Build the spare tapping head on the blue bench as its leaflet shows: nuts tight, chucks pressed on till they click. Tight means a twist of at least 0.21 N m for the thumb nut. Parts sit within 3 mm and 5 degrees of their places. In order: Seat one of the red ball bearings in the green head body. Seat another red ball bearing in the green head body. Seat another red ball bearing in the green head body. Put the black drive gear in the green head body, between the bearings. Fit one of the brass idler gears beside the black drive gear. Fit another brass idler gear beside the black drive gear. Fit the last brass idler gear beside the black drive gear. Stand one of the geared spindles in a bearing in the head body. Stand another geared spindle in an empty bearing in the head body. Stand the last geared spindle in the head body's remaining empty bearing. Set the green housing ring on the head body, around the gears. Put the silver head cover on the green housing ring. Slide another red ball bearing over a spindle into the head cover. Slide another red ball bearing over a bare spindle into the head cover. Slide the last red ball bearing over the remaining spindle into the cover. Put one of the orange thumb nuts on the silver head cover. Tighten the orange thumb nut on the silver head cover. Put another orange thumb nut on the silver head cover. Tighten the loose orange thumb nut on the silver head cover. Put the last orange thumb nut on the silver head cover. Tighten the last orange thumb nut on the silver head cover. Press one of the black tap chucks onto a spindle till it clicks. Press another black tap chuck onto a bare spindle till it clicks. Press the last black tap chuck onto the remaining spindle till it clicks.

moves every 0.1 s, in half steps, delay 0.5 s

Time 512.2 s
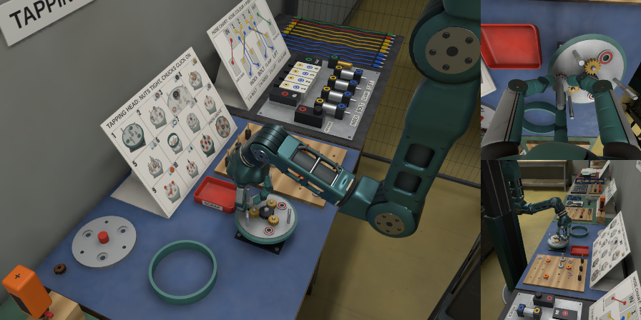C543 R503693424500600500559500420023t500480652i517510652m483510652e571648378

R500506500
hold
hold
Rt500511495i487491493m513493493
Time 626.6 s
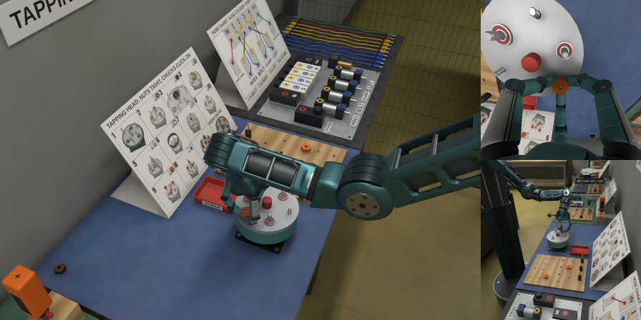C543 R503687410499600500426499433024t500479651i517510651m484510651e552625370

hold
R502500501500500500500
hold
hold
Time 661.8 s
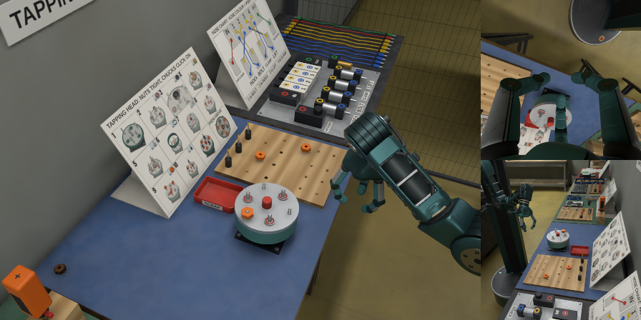C543 R564673411500600500447500415041t500471652i525514653m475514652e601644358

B572500499
B572500500
B571500500
B570500500
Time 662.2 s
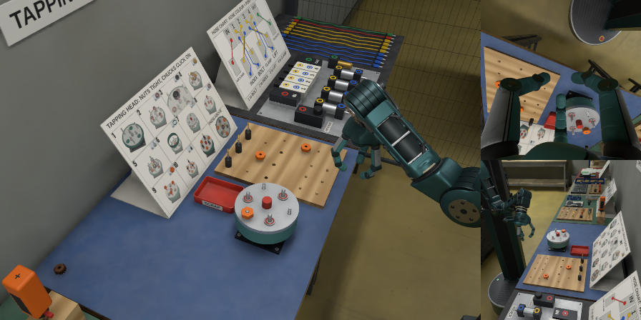C543 R569674437500600500447500415041t500471652i525514653m475514652e606644384

B568500499
B564500500
B559500500
B555500500
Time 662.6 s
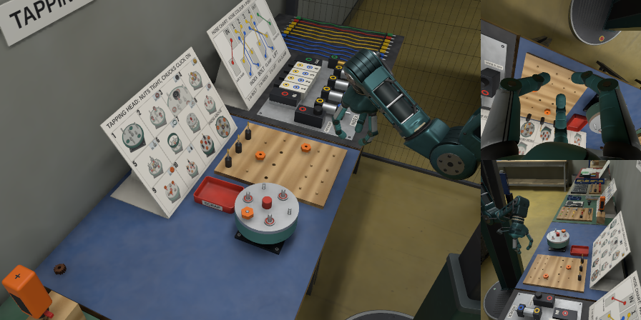C543 R575674468500600499447499415041t500471652i525514653m475514652e612644415

B549500500
B543500500
B536500500
B529500500
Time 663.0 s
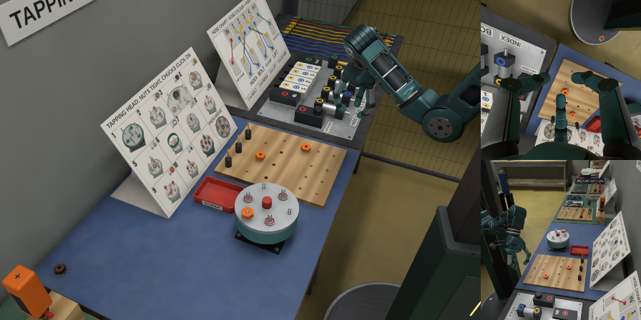C543 R580674497500600499447499415041t500471652i525514653m475514652e617644444

B522500500
B515500500
hold
B501500506
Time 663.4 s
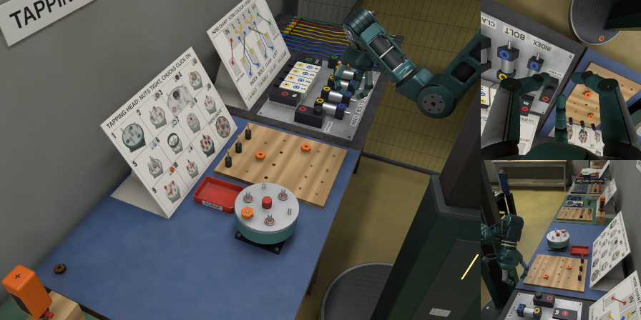C543 R584674518500600499447499415041t500471652i525514653m475514652e621644465

B499500518
B500500534
R498500499 B500500548
B500500560
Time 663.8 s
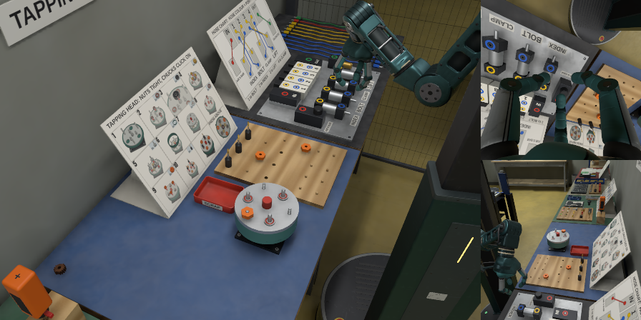C543 R586674529500600499447499415041t500471652i525514653m475514652e623644475

R497500501 B500500567
B500500572
B500500573
B500500571
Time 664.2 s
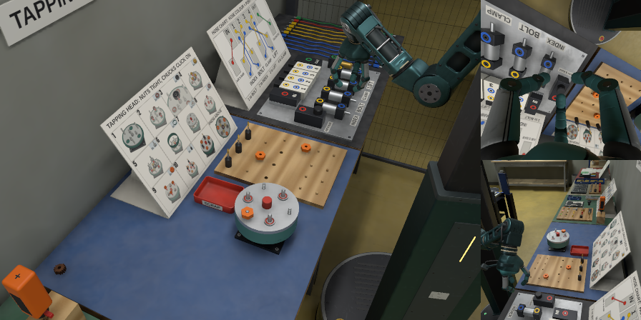C543 R582673525500600500451500413041t500471652i525514653m475514652e621644475

B500500565
B500500557
B500500546
B500500533
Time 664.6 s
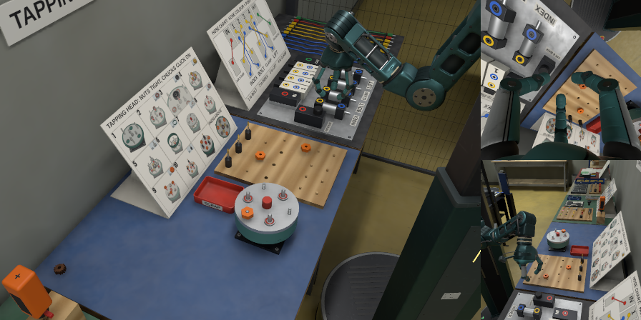C543 R566674513500600499469499405041t500471652i525514653m475514652e615643470

R502500501 B500500518
hold
R501500503
hold
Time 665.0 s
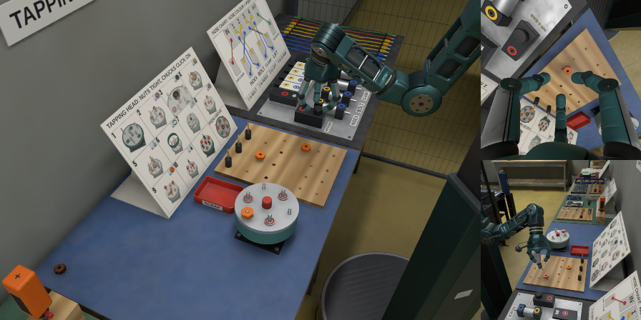C543 R553673497500600500488500401041t500471652i525514653m475514652e609643465

hold
hold
hold
R500506500500484500500
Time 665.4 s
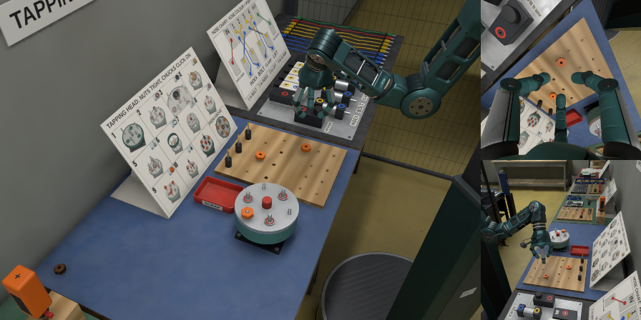C543 R549674491500600500495500400041t500471652i525514653m475514652e607644463

R500514500500468500500
R501524498500462500500
R501532498500462500500
R501540498499462502500
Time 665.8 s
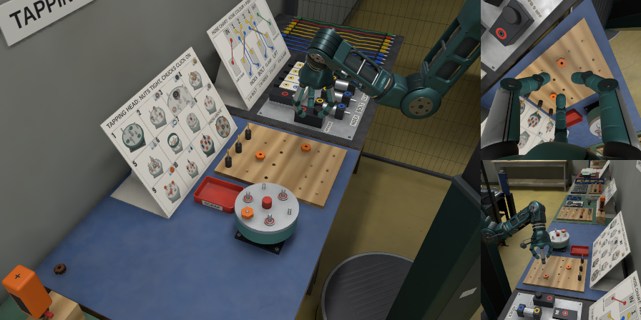C543 R550674492500600499495499400041t500471652i525514653m475514652e607644463

R499544497499462502500
R499548496500462500500
R499550496500462500500
R501550498499462502500
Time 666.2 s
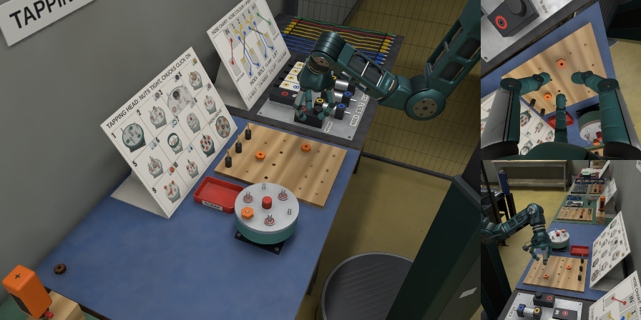C543 R549676492500600500513499401041t500471652i525514653m475514652e611645463

R501548498501462503500
R499542497501464503500
R499536497499464502500
R500528500499462502500
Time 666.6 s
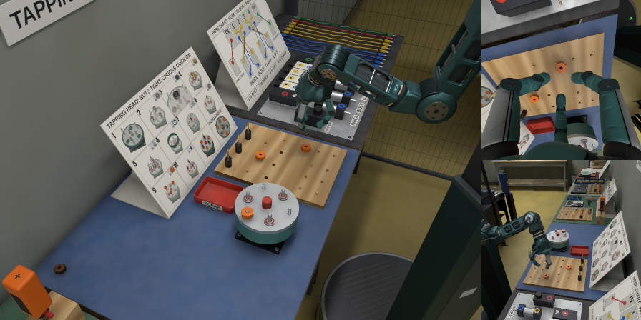C543 R549686491501600499541499409041t500471652i525514653m475514652e618646462

R502520501499464502500
R500510500499478502500
hold
hold
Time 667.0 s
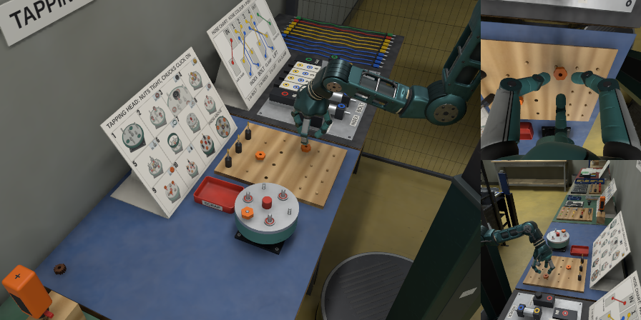C543 R549696490501600500565499424041t500471652i525514653m475514652e623647461

R501508498500500500500
R501518498
R500524500
R500524500
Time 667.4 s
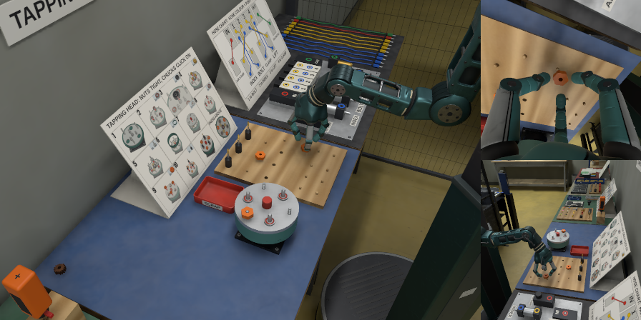C543 R549701490500600499581500441041t500471652i525514653m475514652e626647460

R500520500
R500512500
R500506500
hold
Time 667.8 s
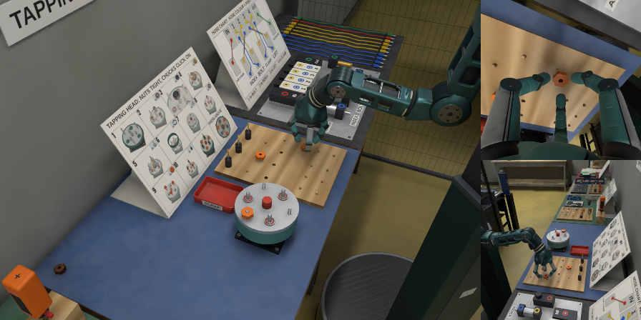C543 R549703490500600499581500442041t500471652i525514653m475514652e626647460

hold
Rt500502500i497498500m502499500
Rt500505500i495497500m504498500
hold
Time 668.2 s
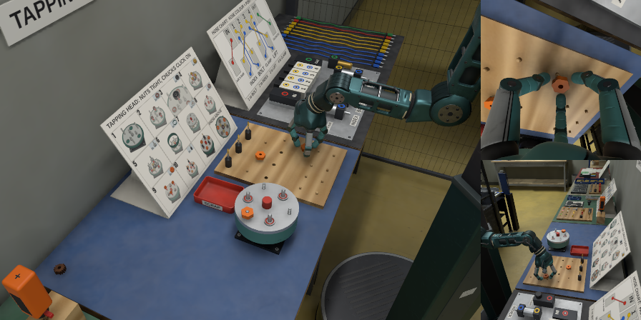C543 R549707490500600499581500442041t500471652i525514653m475514652e626647460

Rt500504500i495497500m504498500
Rt500504500i495497500m504498500
Rt500504500i495497500m504498500
Rt500499500i499500500m504498500
Rt500501500i498499499m501500500
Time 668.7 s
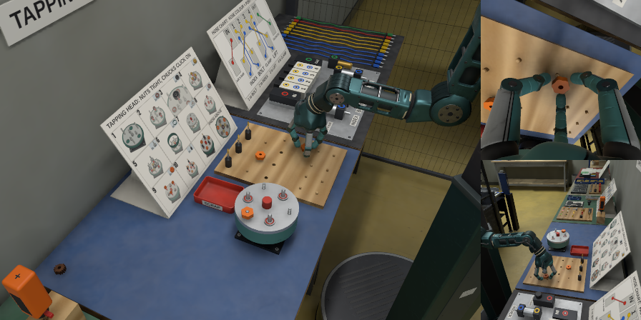C543 R549707490500600499581500441037t500473652i523513653m477513652e626647460

Rt500506498i492495496m506496497
Rt500511496i487492493m511494494
Rm511493494
hold
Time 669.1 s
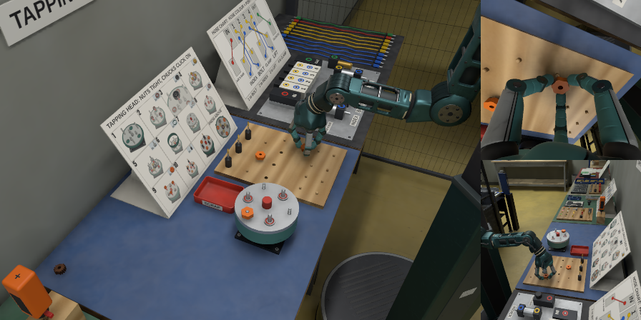C543 R549707490500600499581500441027t500478653i518510653m481511653e626647460

hold
R500476494500490500500
R495454482500480500500
R487446454500478500500
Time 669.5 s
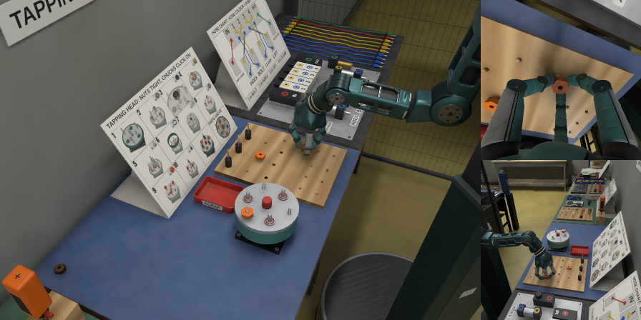C543 R549707490500600499581500441025t500478652i517510653m482510652e626647460

R481448429500478500500
R475454412500478500500t500510496i487492494
R474458404498476499500t500511495i486491493m513492494
R474462404498476499500t500513494i484490491m514491492
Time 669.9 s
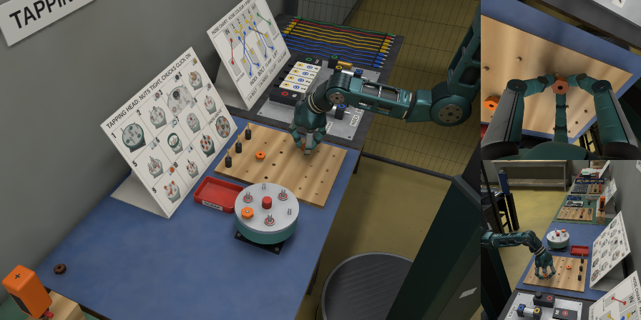C543 R549705490500600499583500444024t500479652i517510652m483510652e627647460

R473462406498478499500i484490491m515491492
R474462404498478499500i484490491
R472462403498478499500i484490491
R474462404498478499500
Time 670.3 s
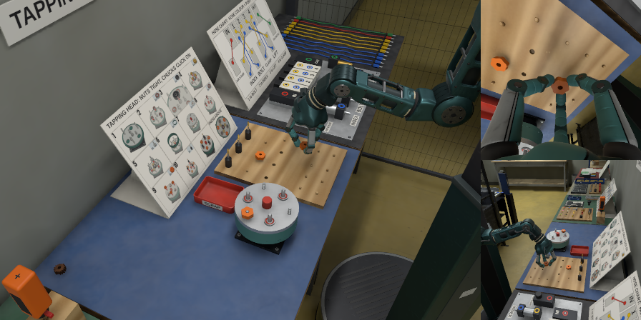C543 R545694476499600500591501458024t500479652i517510652m483510652e626647459

R474462404498478499500
R474462404500476500500
R474462404500476500500t500511495i486491493m512492494
R473462406498478499500t500509496i489492494m510494495
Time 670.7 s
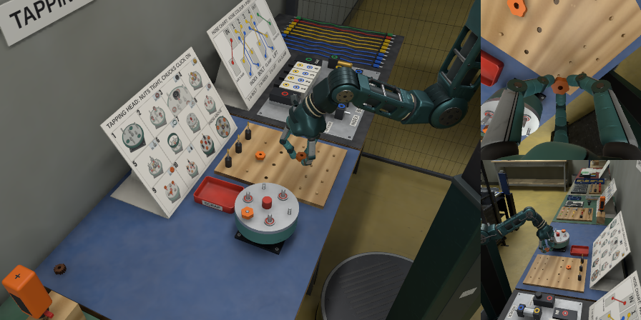C543 R540686455500600500597500475024t500479652i517510652m483510652e620646457

R476468411498478499500i489492494
R481494429498478499500i489492494
R486524452498478499500i489492494
R493546475497478501500t500510496i488492494m511493495
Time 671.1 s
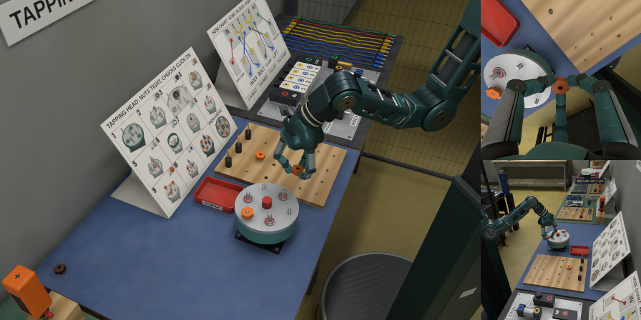C543 R534677434500600500600500492024t500479652i517510652m483510652e610644451

R498552493499478502500t500511495i486491493m513492494
R501536503499486502500t500513495i485490492m514491493
Rt500513494i484489491m515491492
Rt500511495i486491493m512492493
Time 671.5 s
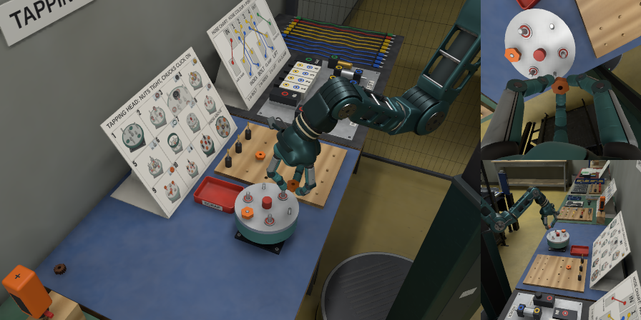C543 R529672416501600500600499508024t500479652i517510652m483510652e601640443

Rt500509496i489492494m510494495
Ri489492494
R502504501i489492494
R502508501i489492494
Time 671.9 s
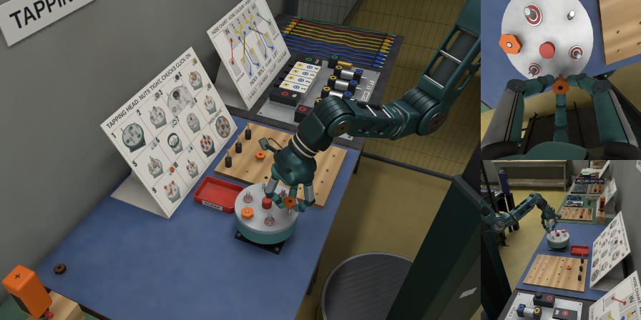C543 R528681412500600500597500523024t500479652i517510652m483510652e602641444

R502510501i489492494
R500512500i489492494
R500512500i489492494
R500512500i489492494
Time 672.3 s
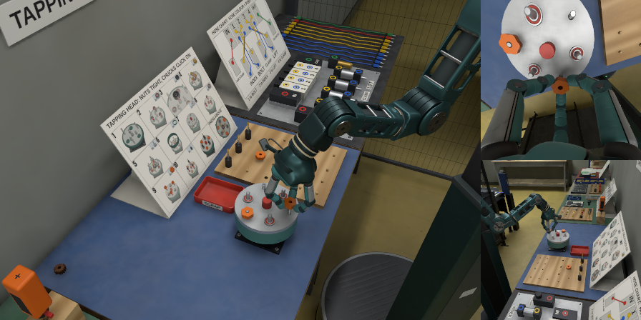C543 R528681412500600500597500523024t500479652i517510652m483510652e603641444

R500512500i489492494
R500510500i489492494
R500508500i489492494
Ri489492495
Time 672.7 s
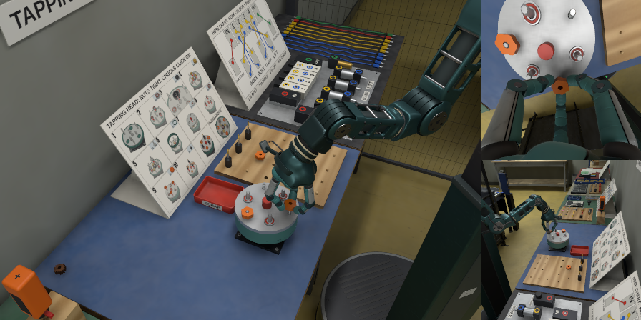C543 R528683412500600500597500523024t500479652i517510652m483510652e603641444

R500502500i489492495
Ri489491494
Ri489491494
Ri489491494
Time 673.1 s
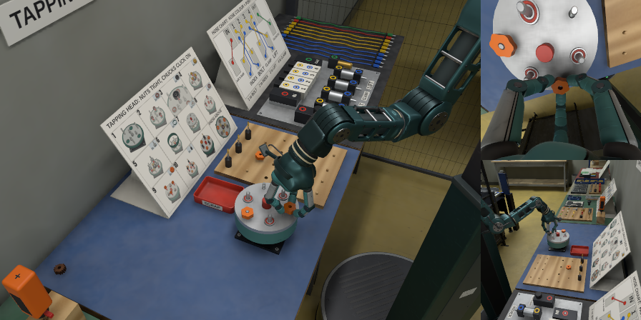C543 R528686412500600500597500523024t500479652i517510652m483510652e604641444

R500500500500516500500i489491494
R500500500500558500500i489491494
R501500498501594498500i489491494
R501500498501608498500t500510496i489491494m511493495
R500500500500612500500t500512495i487490493m512492494
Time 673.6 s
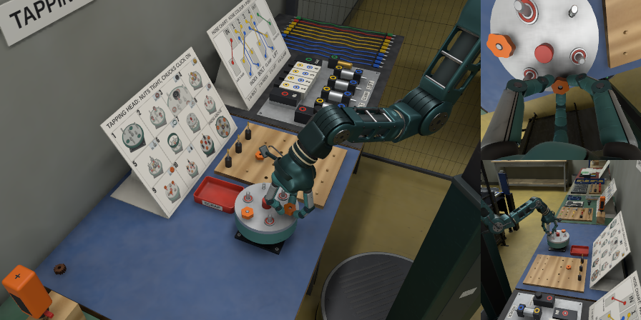C543 R528687412500600500597500523024t500479652i517510653m483510652e604641445

R500500500500612500500t500513494i485489492m514491493
R500500500503610499500t500514494i485489491m515491492
R500500500503610499500i485489491m515491492
R500498500503592499500t500508497i491493496m509494496
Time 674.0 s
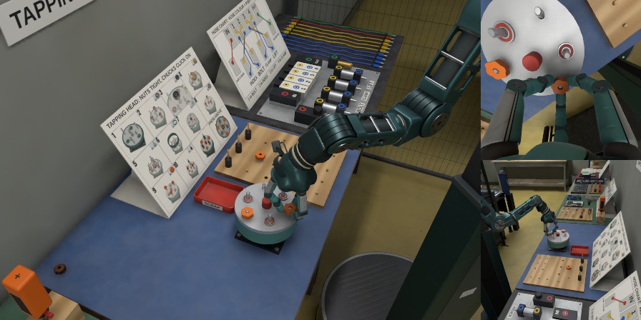C543 R528687412501600499597499475024t500479652i517510652m483510652e602640441

R499498502500550500500t500501499i498499499m502499499
R499498502500498500500t500499500i501500500m499500500
R502500501500442500500t500498500i501501500m499501500
R502500501500404500500t500498500m498501500
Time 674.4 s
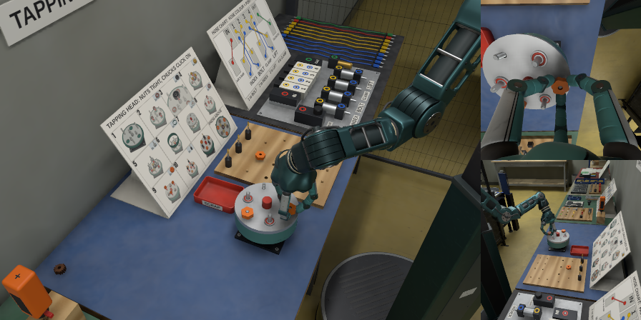C543 R528687412500600499547499412024t500479652i517510652m483510652e594634433

R502500501500392500500t500498500i501501500m498501500
R500500500499390502500t500498500i502501500m498501500
R500500500499390502500t500499500i504502500m498501500
R499500502499390502500t500499500
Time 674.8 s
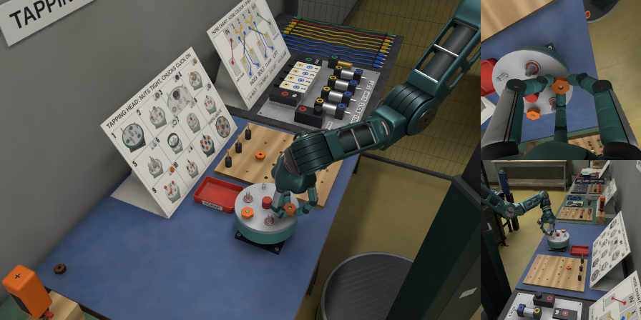C543 R528687412500600500526500404027t500478652i519511653m481511652e588629430

R499500502497390501500
R499500502497408501500t500504500i495497499m504498500
R500498500499452502500t500505500
Rt500505500m504498500
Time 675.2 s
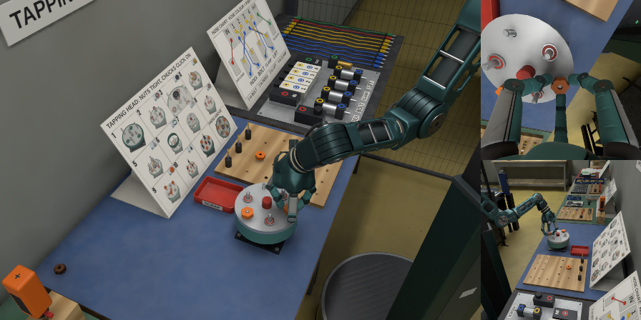C543 R528687412501600500588499452032t500475652i520512653m479512652e598637437

Rt500502499i498499499m502499499
R500500500498520499500t500506497i492495496m508495496
R500500500499560497500t500511495i485492492m514492493
R500500500501594498500t500512495i484491492m515491492
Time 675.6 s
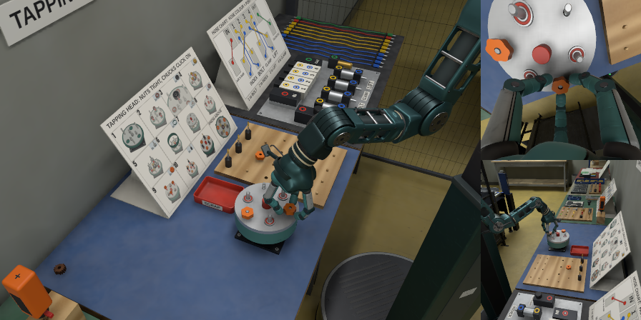C543 R528687412500600500598500520030t500477652i520512653m480512652e604641444

R501500498502608501500
R501500498502610501500
R500498500501608498500
R500498500501608498500
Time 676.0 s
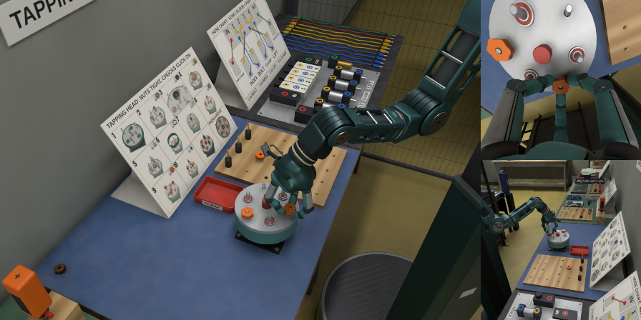C543 R528687412500600499599500511025t500479652i518510652m482510652e604641444

R500500500503608499500
R500498500503594499500
R500498500500552500500
Rt500510495i487492493m512493493
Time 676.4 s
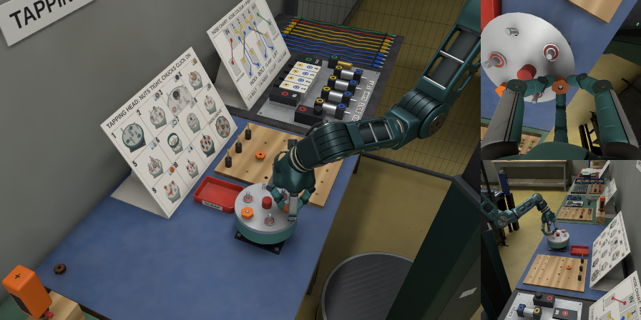C543 R528687412500600499578499437024t500479652i517510652m483510652e599638437

Rt500507497i490494496m509495496
hold
Ri490494495
hold
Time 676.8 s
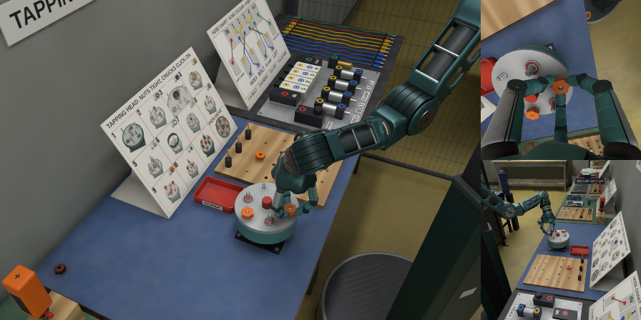C543 R528687412500600500518500402024t500479652i517510652m483510652e588629430

hold
R501498498
hold
hold
Rt500505498i494496497m506497497
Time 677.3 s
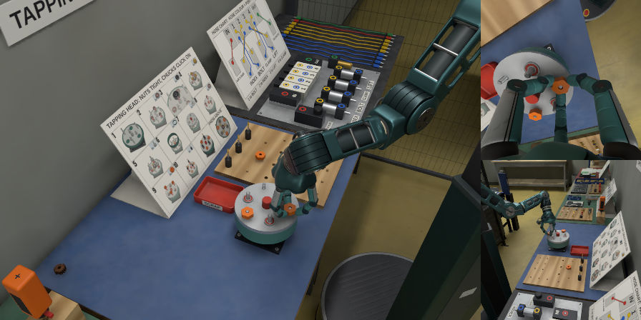C543 R528687412500600499516499401024t500479652i517510652m482510652e587629430

R501498498500490500500t500501500i499499500m501499500
R501498498500452500500t500499500i501500500m499500500
R501500498500414500500t500499500i501501500m499501500
R502500501500396500500t500499499i501501499m498501499
R502500501499390502500t500498499i502501499m497502500
R501500503499390502500
R501502503499390502500
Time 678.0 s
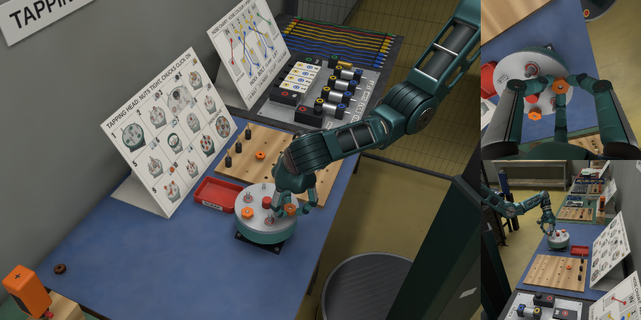C543 R528687412500600499519499402026t500478652i518510652m482510652e587629430

R499502502499390502500i502501500
R499500502499398502500t500501501i499500501m501499501
R499500502499438502500t500503501i497499501m503498501
Rt500504500m504498500
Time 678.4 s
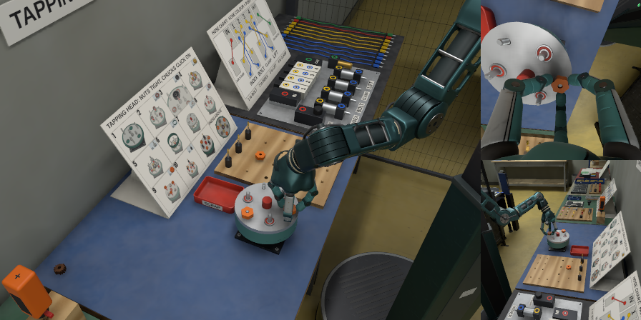C543 R528686412501600499579499438030t500475652i520511652m480511651e597636436

Rt500505500i496497500m504498500
R503500499501510498500t500502499i497498498m503498498
R503500499501548498500t500505498i492496496m508496496
R500502500501586498500t500508496i488493494m511493494
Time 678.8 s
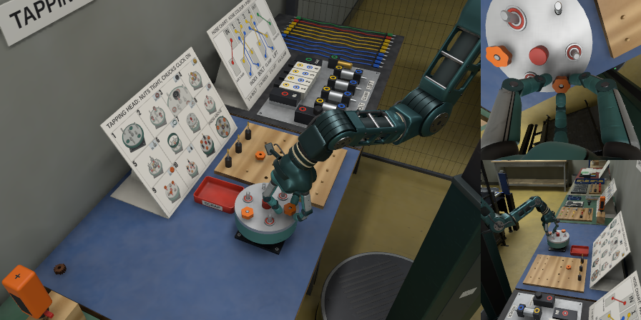C543 R528686412500600500599500513033t500475652i521512652m479512652e603641443

R500500500500606500500t500510495i488493494m511493494
R500498500500610500500t500511495i487492493m513493493
R501498498500610500500t500512495i486491493m514492493
R501498498503610499500
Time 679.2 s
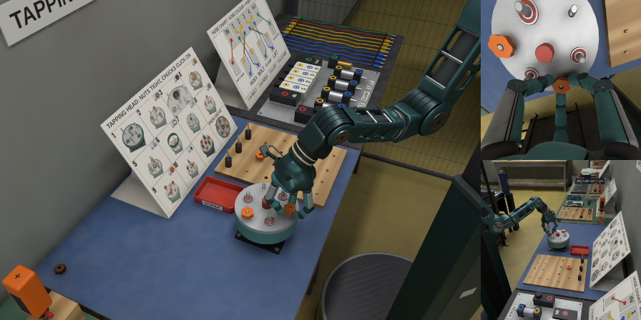C543 R528686412500600500598500519027t500478653i519511653m482511653e604641444

R501498498503610499500
R503498499501600498500t500509497i489493495m510494495
R502498501501562498500t500503499i496498499m504498499
R502498501501514498500t500499500i501500500m499500500
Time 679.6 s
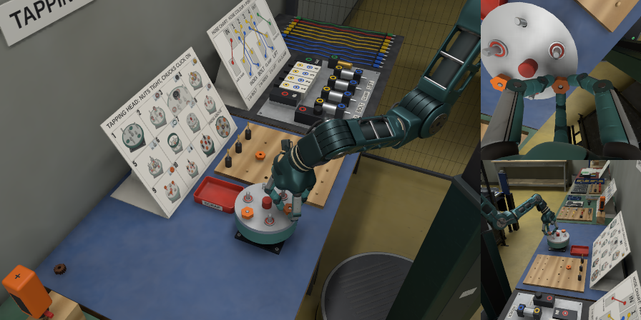C543 R528687412500600499587499451024t500479652i518510652m483510651e599638438

R503498499500458500500i501501500
R503500499500414500500t500498499i501501499m499501499
R502500501500394500500t500498499i502501499m498501499
R500500500499390502500i502501500
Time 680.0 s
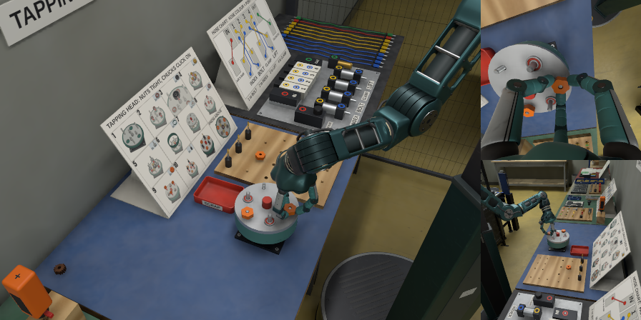C543 R528687412500600499526499404024t500479652i518510652m483510652e589630431

R500500500499390502500m499501500
R499500502499390502500
R499500502499390502500
R499500502497398501500t500500501i499499500m500500501
